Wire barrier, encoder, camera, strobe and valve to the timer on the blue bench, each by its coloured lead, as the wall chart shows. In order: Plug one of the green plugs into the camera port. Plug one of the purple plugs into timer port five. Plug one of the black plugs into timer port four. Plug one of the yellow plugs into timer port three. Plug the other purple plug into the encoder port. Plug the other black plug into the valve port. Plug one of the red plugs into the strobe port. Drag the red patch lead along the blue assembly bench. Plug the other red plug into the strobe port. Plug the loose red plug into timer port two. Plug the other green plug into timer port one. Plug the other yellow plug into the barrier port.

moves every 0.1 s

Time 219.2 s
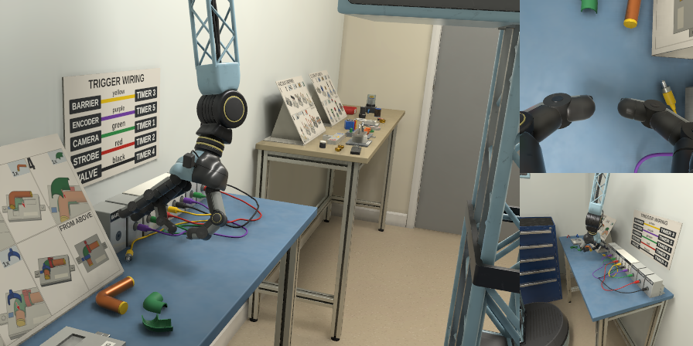C514 R464603519478588458406492533023t500476658i530622660m500522660r470625657e472427551

R490491490495500487500e468490456
R489492488495500485500e462496445
R488494487494500484500e464501444
R489496487494500483500e469506448
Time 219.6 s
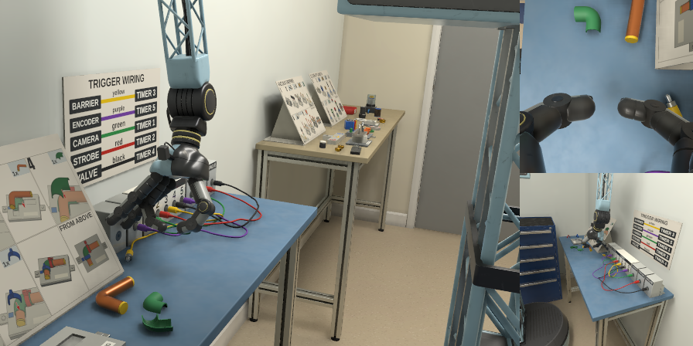C514 R461600514496587451407514534023t500476658i530622660m500522660r470625657e459425532

R491505490495500487500
R493516493498500492500
R498522497499500497500
R501520498
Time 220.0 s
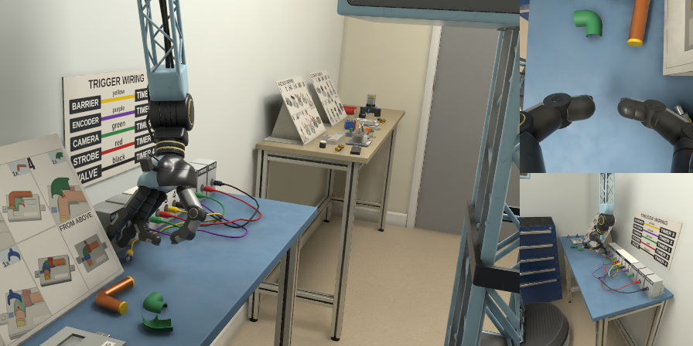C514 R459606511505586449409525533023t500476658i530622660m500522660r470625657e453433521

R506513500
R513507499
R519502498
R523500497
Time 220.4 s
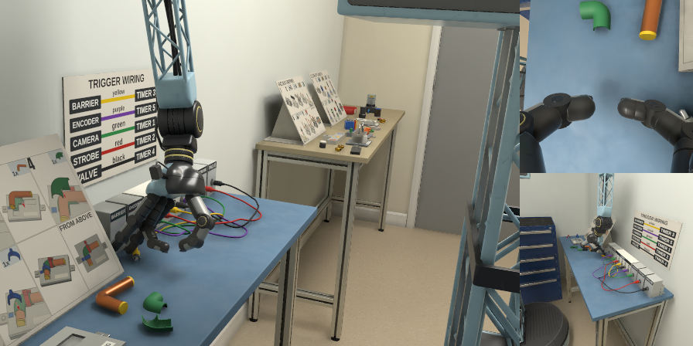C514 R464609510504586449409524533023t500476658i530622660m500522660r470626656e454436524

R526500498e507498514
R529500497r500499502e509499517
R532500497r500499501e509500517
R534500496e510500518
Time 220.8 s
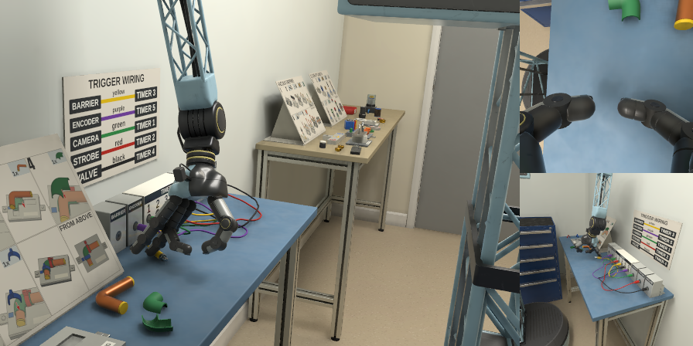C514 R476609509504586449409524533023t500476658i530622660m500522660r470624658e457435530

R534499495e511500519
R534500494r500503497e512501520
R532500495e512502519
R530500495e511503517
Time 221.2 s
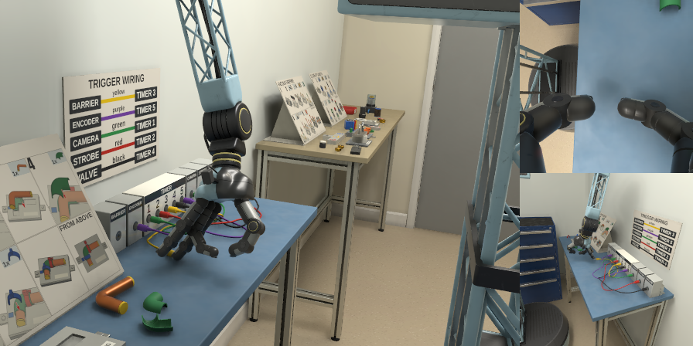C514 R489609508504586449409524533023t500476658i530622660m500522660r470622659e462436539

R522500496e508503512
R511499498e504501506
R503500499
hold
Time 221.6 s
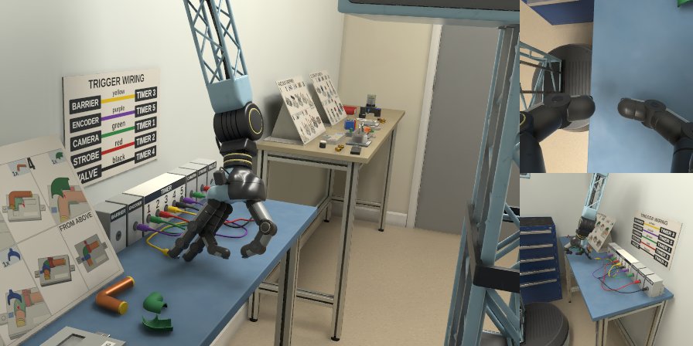C514 R494609507504586449409524533023t500476658i530622660m500522660r470622659e464436542

hold
R500489501501509501500t500498500m500502500
R499479501502518503500
R497478505502525505500
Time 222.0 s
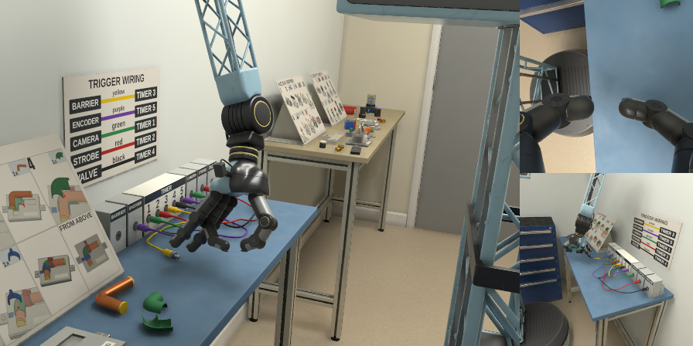C514 R493604507494587450415521547026t500475658i530622660m500524660r470622659e469432548

R493486506502527505500
R488492508503527504500
R485495508504527504500
R485496509504527504500
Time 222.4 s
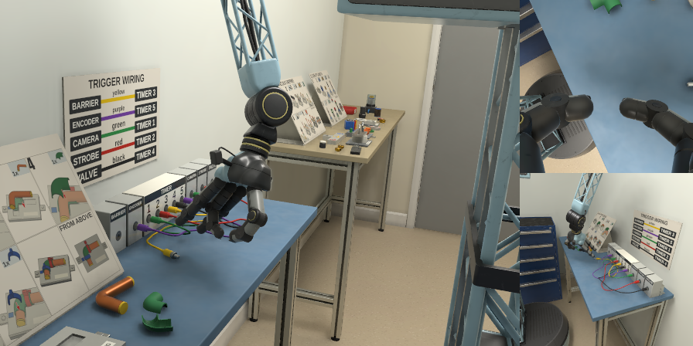C514 R487601510472588461437514577027t500474658i530622660m500524660r470622659e479429559

R486497509504528504500
R485499510505528504500e494507496
R484500510506527503500e490510491
R484501510506527502500e488510489
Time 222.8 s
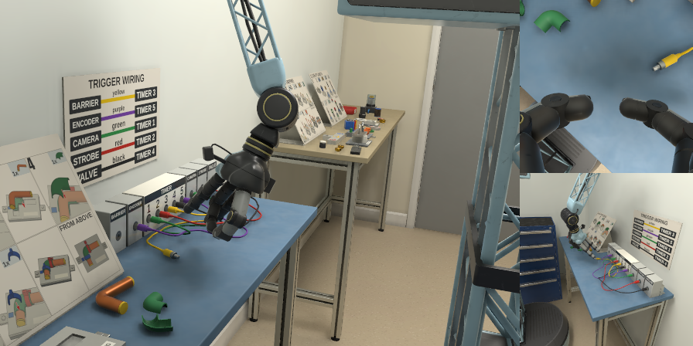C514 R481600515457588481470507595027t500474658i530622660m500524660r470622659e478431558

R483502511506527502500
R482505511506527501500
R481506512506527501500
R479508511506528500500
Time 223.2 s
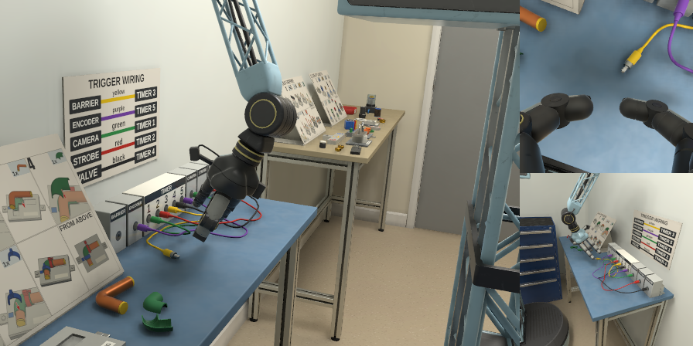C514 R474602521454589504508499600027t500474658i530622660m500524660r470622659e474435554

R479510512507528500500
R479513512507527499500
R480515511506527498500
R485518508505525498500e480516476
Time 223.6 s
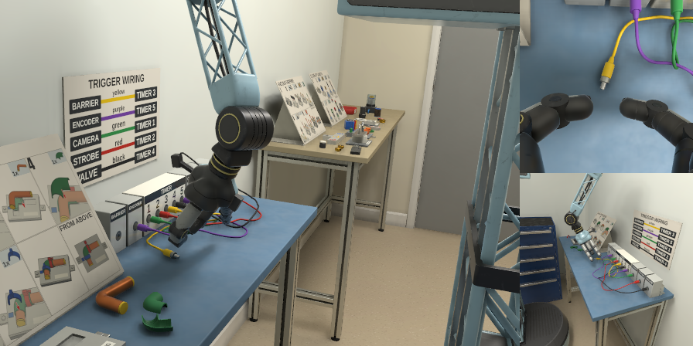C514 R466607526462588527544491589027t500474658i530622660m500524660r470622659e468439547

R490520504504521498500e482519480
R496515500503512499500
R497506500
hold
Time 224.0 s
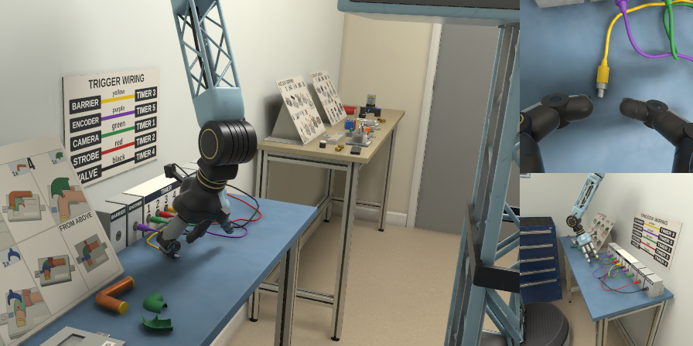C514 R465612527468588535557488582027t500474658i530622660m500524660r470622659e464445542

R500499500500500500500
hold
R495503502500502500500
R488507507500505500500
R483511510500506500500
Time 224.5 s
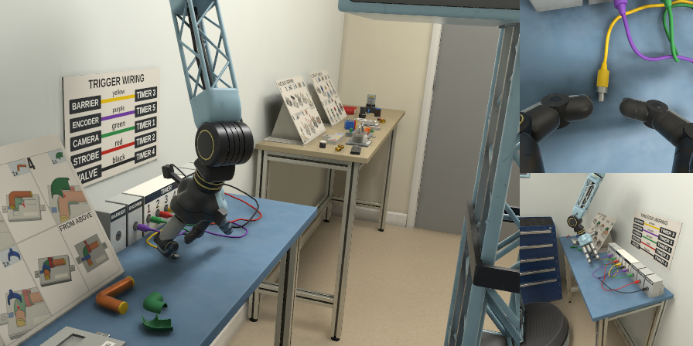C514 R463613528469588536559488580027t500474658i530622660m500524660r470622659e463445542

R483512511
R487512509
R493511506
R496509503
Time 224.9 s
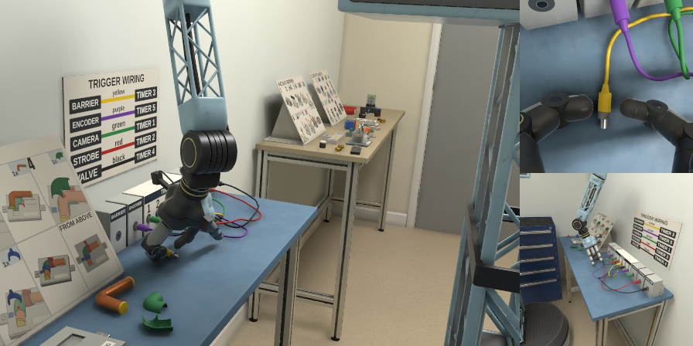C514 R458618531470588537562488578027t500474658i530622660m500524660r470622659e463448541

R498507502
R499505501
hold
hold
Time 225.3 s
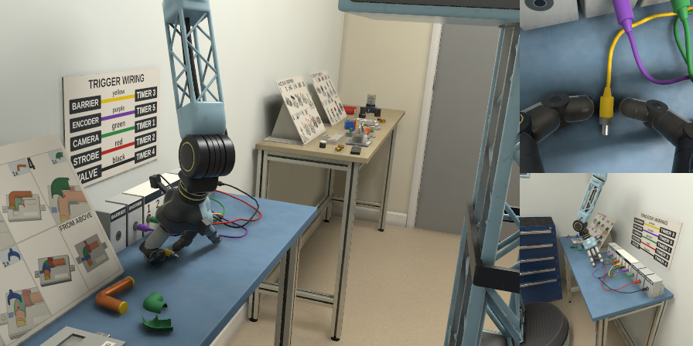C514 R457620532470588537562488578026t500475656i530622660m500524660r470622659e463449542

Rt500498502
hold
Rt500501502i500503497m500498500r500502498
Rt500504502m500495500
Rt500504501m500495500
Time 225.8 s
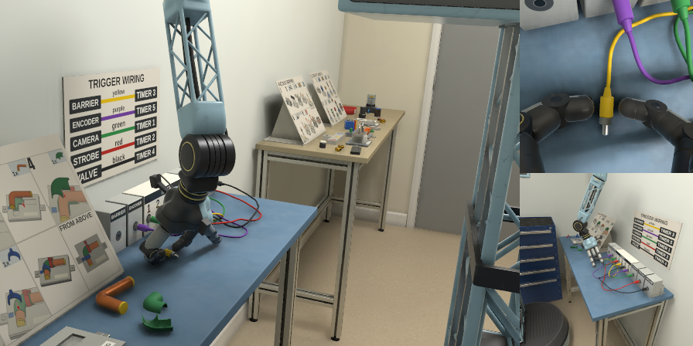C514 R457620532469588537562489578024t500476657i530621660m500522660r470622660e463449542

Rm500495500r500503497
Rt500502501m500495500
Rt500502501m500495500
Rt500502501m500495500
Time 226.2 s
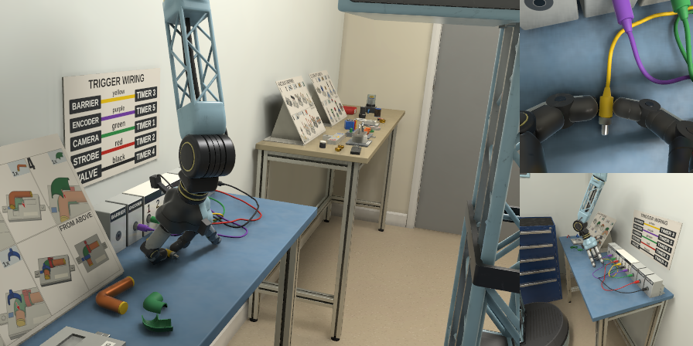C514 R457620532470588537562489578014t500479657i530621660m500516660r470621661e463449542

Rt500503501m500495500
Rt500503501m500495500
Rt500499501m500498499
Rt500500499i500501499m500496497r500501499
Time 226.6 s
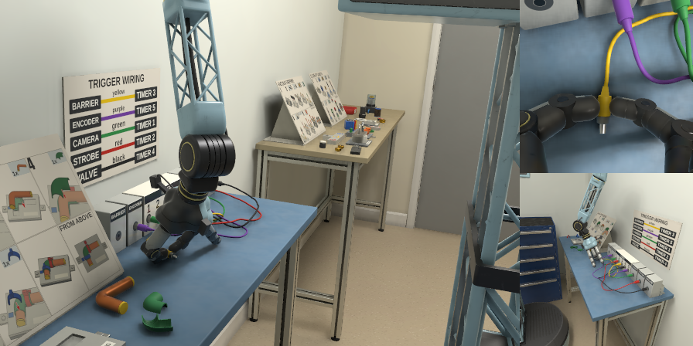C514 R457620532470588537562488578009t500481657i530621660m500513661r470621661e463449542

Ri500497503m500495496r500497502
R501501500t500502500i500494504m500495497r500495504
R501498500i500494504r500495504
R501494500i500494504r500496503
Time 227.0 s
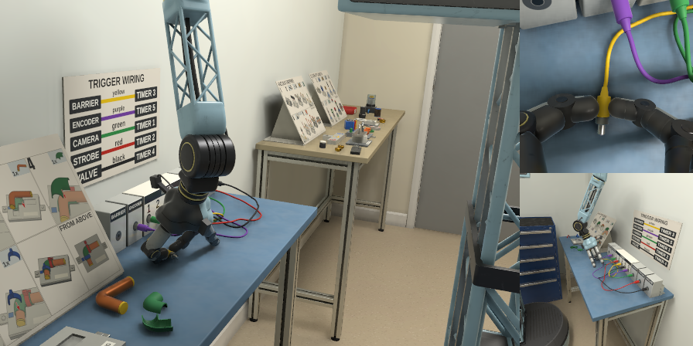C514 R457620532470588537562488578009t500480657i530614665m500512659r470615665e463449542

R500491500t500503499i500492505r500496502
R500490500t500503499i500492505m500496499
R500493500t500502500i500494504m500498500r500503498
Ri500499501r500507495
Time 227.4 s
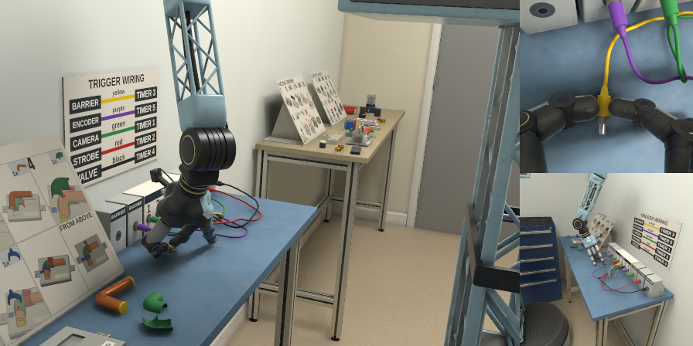C514 R457616532470588537561488578008t500481657i530606670m500512660r470607671e463446542

Rt500502499i500502499r500508494
Ri500503498m500496499r500506496
hold
R504500497500503500500
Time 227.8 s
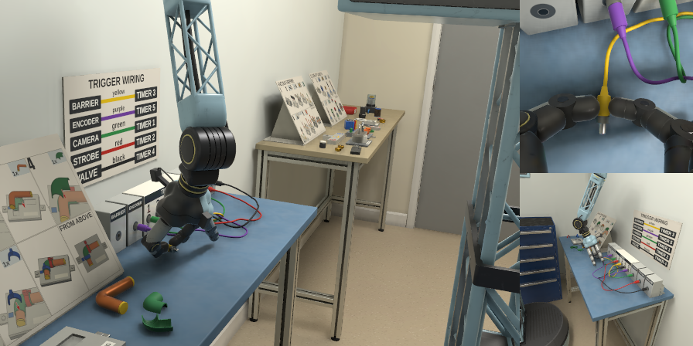C514 R457616532470588537561488578008t500481658i530609669m500512661r470614666e463446542

R512500493500507500500
R520500489500513500500
R524500486500517500500i500501499m500497498
R523501485500521500500
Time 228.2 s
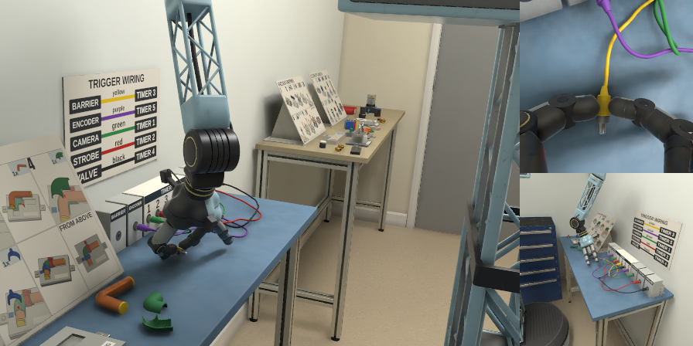C514 R464616528476588541573488567008t500481658i530609669m500512661r470616665e464448542

R521501485501523500500
R518500486501525500500t500503499i500499500m500496498r500499501
R516501486500526499500i500498502m500495498r500498501
R512503487500526499500t500504498i500496503r500497502
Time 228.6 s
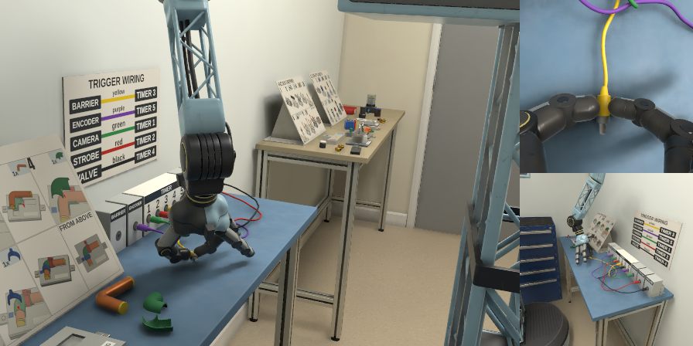C514 R472616523491588547591488539008t500481658i530609669m500512661r470615665e464453543

R509505489500524500500i500494504m500494497r500497502
R506507491500521500500r500494504
R504508493500518500500i500496502r500494504
R501506495500513500500i500497502r500495503
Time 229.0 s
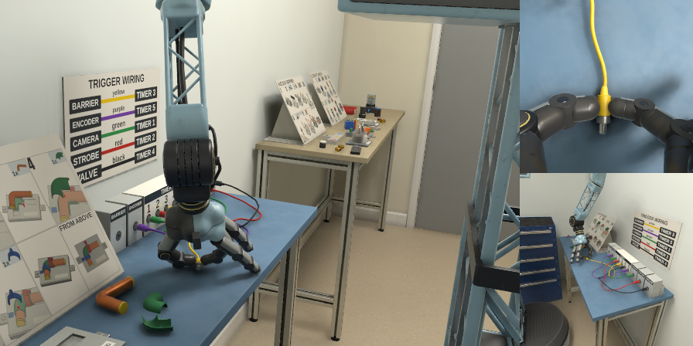C514 R475619519506588548599488509008t500481658i530603672m500512661r470610669e466458545

Ri500497501r500495503
hold
hold
Rt500503499m500496498r500495503
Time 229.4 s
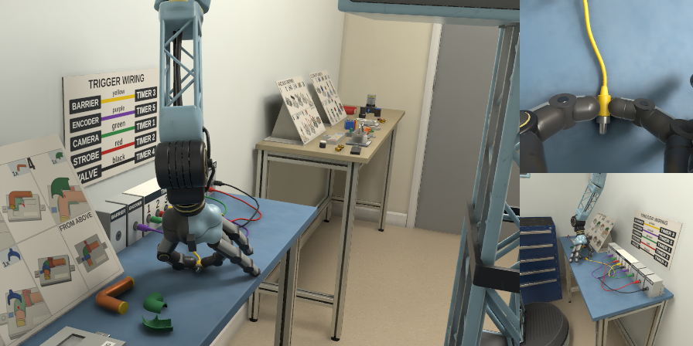C514 R476619518510588547599487505008t500481658i530600673m500512661r470610668e466459545

Rt500501499m500499499r500499501
Rt500499500m500501500r500501500
hold
Rt500499500m500501500r500501499
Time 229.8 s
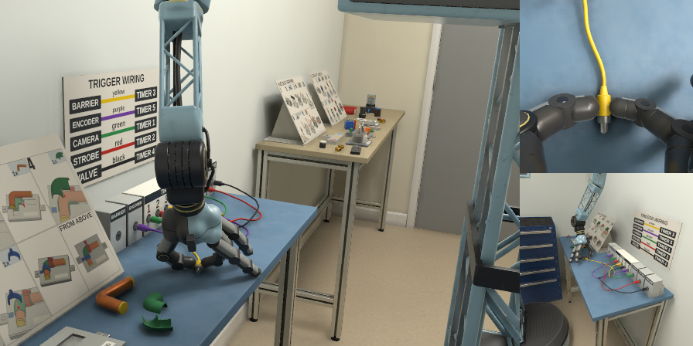C514 R475619518509588547599487504009t500480658i530600673m500513661r470612667e466459545

R500501500t500498500m500501500r500496502
Rt500496500m500503500r500494504
R500501500500500501500t500492500i500508496m500509499r500504496
Rt500494500i500514492m500508499r500508494
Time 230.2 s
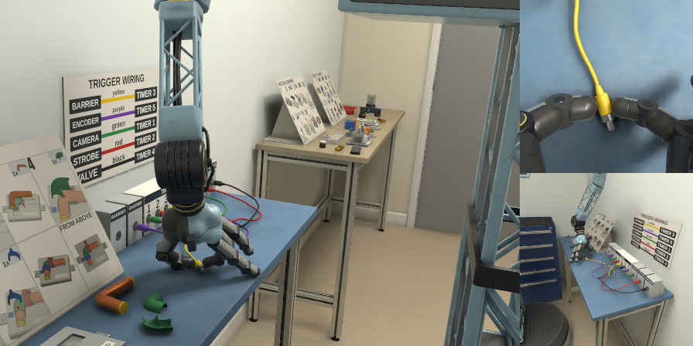C514 R476619518510588547599486504017t500477658i530602673m500517661r470610669e466459545

Rt500497500i500515490r500514488
Ri500515490m500502500r500514488
R500501500t500500501i500511491
Ri500508494r500508493
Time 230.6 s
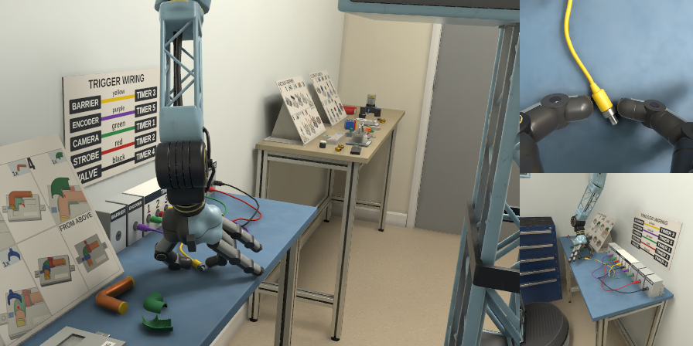C514 R476619518509588547599488504025t500474657i530620661m500522660r470619662e466459545

R500499500
R500496501r500503497
R500490501r500504496
R500483500500498500500t500501500r500505496
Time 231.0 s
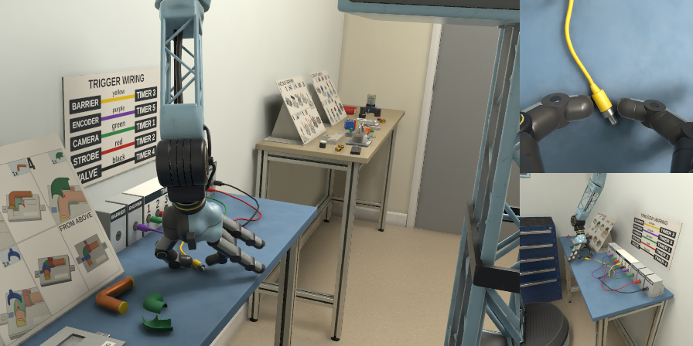C514 R476618518509588547599488504025t500474658i530624657m500522660r470620661e466457545

R500478500500489500500t500502500r500505496
R500476501500478500500
R501478501500472500500i500500499
R500482502500470500500
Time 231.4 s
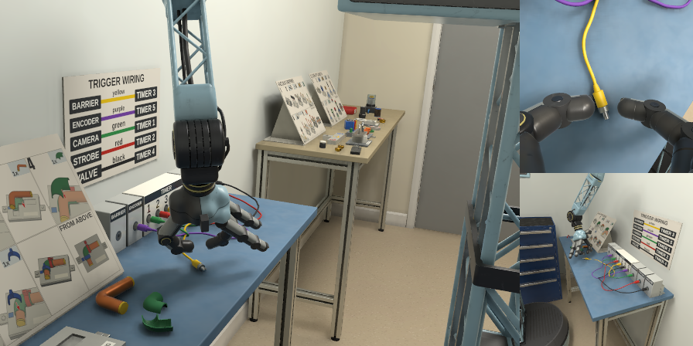C514 R475609518497588548595488529023t500476658i530624658m500522660r470624658e464448543

R499487503501471500500i500501499
R500490504501471500500i500503497
R500492504500471500500i500503497
R500494504500471500500i500505496
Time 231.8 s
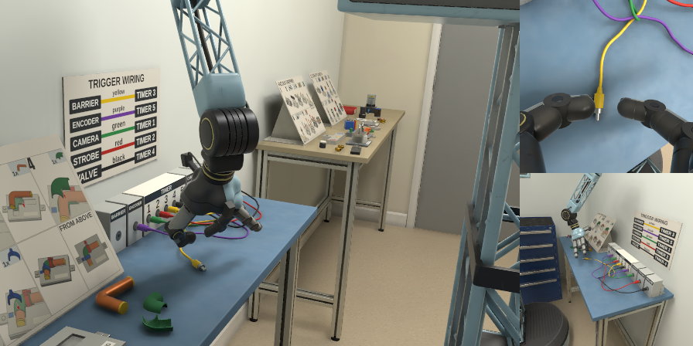C514 R474604520478588543575488565023t500476658i530621661m500522660r470623658e462442540

R500496505500471500500
R499496506500471501500
R500496506500471500500i500503497
R500497505500471500500
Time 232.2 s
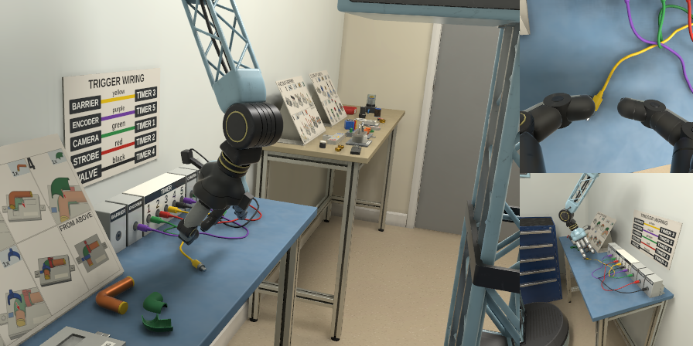C514 R474602521463588530543487589023t500476658i530623658m500522660r470623658e463439541

R499498505499471500500
R499499505499471500500i500503497
R500499506499471501500e504492505
R500500506500471501500e503493504
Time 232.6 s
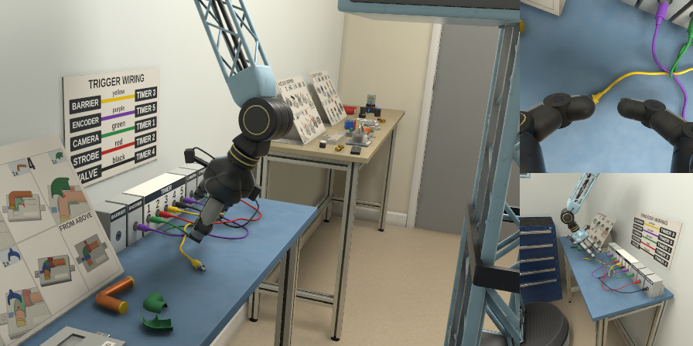C514 R473602523454588513503488599023t500476658i530622659m500522660r470623658e464436542

R499500505500471500500
R498500505500471500500
R499501505499471500500
R499501506499471500500
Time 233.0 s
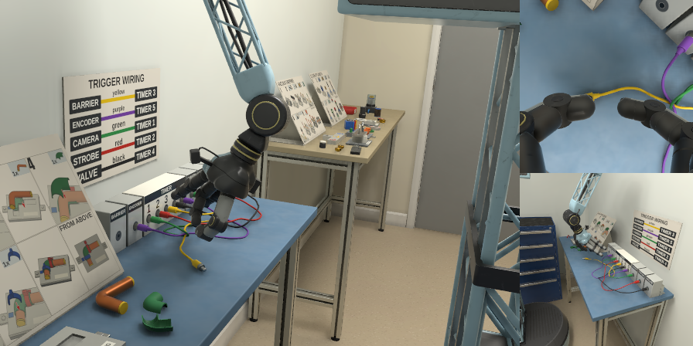C514 R473602524452588493463487592023t500476658i530622659m500522660r470623658e466433544

R499501505499471500500e503492503
R499502505500471500500e500495499
R498503504500471499500e499497497
R498503505500471499500e499495498
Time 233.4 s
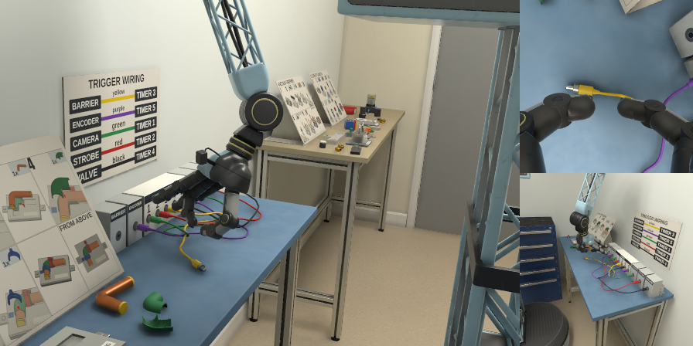C514 R473603526459588475430487570023t500476658i530622659m500522660r470623658e466431544

R499503505500471499500e496498494
R499503505499471500500e494501492
R499505503499471500500
R499506504500471499500
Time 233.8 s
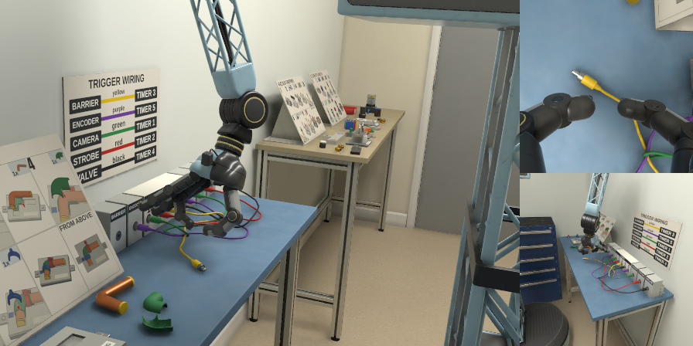C514 R473604527473587460407487536023t500476658i530622659m500522660r470623658e464432541

R499508503500471499500
R499511503500471499500
R499516501500474500500
R499518501500479500500
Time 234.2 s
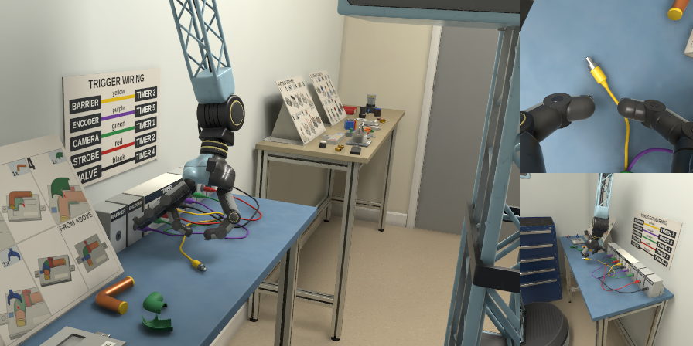C514 R473609528491588453401488497023t500476658i530622659m500522660r470623658e458437533

R500513500500487500500
R499505500
hold
R500500500
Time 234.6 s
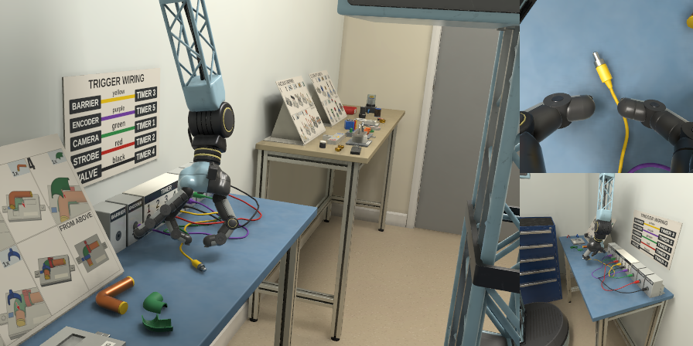C514 R473612528496588452402488485023t500476658i530622659m500522660r470623658e456441530

hold
R498501498500496500500
R493502496500488500500
R489504493500481500500
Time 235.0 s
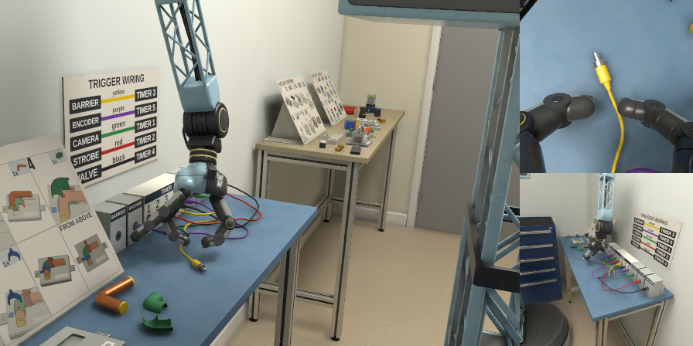C514 R471613527501588452404487475023t500476658i530622659m500522660r470623658e455442528

R488504492500479500500
R492505492500483499500
R500505492
R506508491
